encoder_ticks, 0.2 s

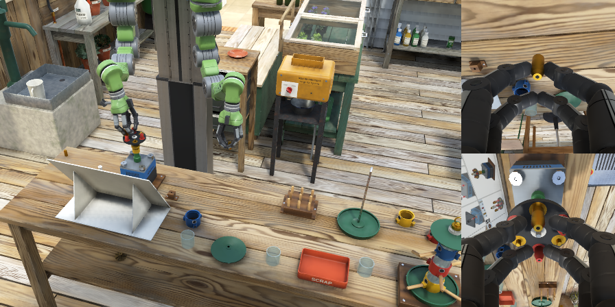R joints -20 0 76 40 134 145 -34, 516 9 280, 0 20 -98, -100 0 0, 23, tips 18 -19 147, 18 19 147, -18 13 145, -18 -14 144. L joints 34 -11 59 77 122 155 -11, 455 411 247, 20 -2 -98, 10 100 0, 10, tips 18 12 146, 18 -14 146, -18 -6 143, -18 6 143. Torso joints 796. Base. Camera 1894 823 1270, -78 -22 -58, -28 96 1
1826,2043,2913,2508,3573,3700,1663,23,18,-19,147,18,19,147,-18,13,145,-18,-14,144,2433,1925,2714,2925,3438,3808,1918,10,18,12,146,18,-14,146,-18,-6,143,-18,6,143,796,0,0,2048

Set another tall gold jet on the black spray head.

1828,2041,2949,2487,3550,3730,1639,44,18,-30,147,18,29,147,-18,29,146,-18,-29,146,2416,1931,2897,2765,3344,3917,1809,0,18,2,142,18,-1,141,-18,-2,141,-18,1,141,796,0,0,2048
